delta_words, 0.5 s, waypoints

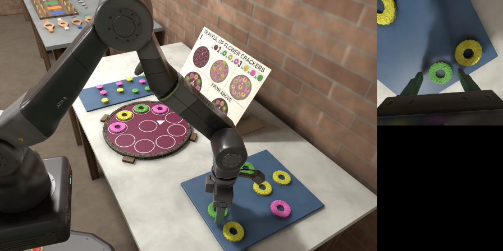R 117 709 509, 0 100 0, -6 0 -100, 78. Base. Camera 739, 3 63 77, 100 -4 0

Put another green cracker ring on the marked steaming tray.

R down 5 tipaway 0 close 24 B500500500
